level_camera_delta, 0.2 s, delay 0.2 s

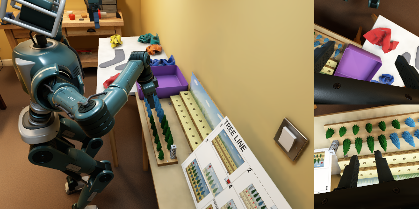R -9 541 721, 21 98 5, -30 1 96, 29. L -292 312 1053, 0 100 0, -43 0 90, 110. Base. Camera 758, 2 61 80, 100 -3 0

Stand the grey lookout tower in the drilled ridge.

R551561440503506490500 B500500500
